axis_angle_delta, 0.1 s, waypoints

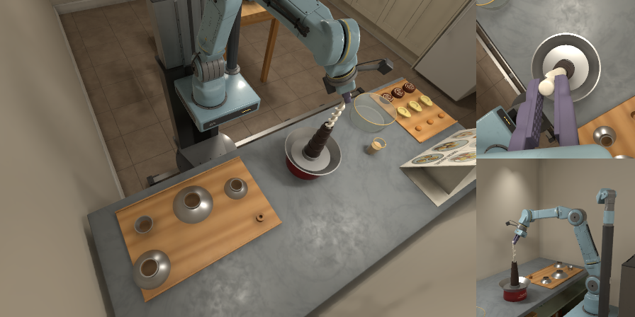R 567 171 371, 23 50 -83, 91 -42 -1, 12. Base. Camera 817 -353 831, -41 31 -86, 50 86 8

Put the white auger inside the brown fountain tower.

position: 0.0 0.0 -5.0; rotation: -0.47 -0.32 -0.82 0.8; gripper: 0.0
base: 0.0 0.0 0.0
